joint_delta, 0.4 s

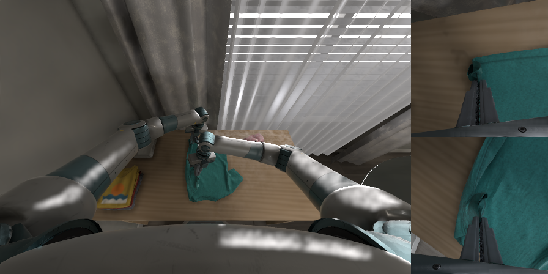R joints 45 17 -80 103 58 -84 59, 408 46 848, -17 20 -97, 34 -91 -25, 3. L joints 58 8 -86 60 -126 87 59, 645 92 809, -2 26 -96, 5 -96 -26, 3. Torso joints 876. Base. Head 0 54. Camera 129 0 1590, 58 0 -82, 0 -100 0

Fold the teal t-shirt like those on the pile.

R493564491478558586280498 L501437475414484514496498 B500500500
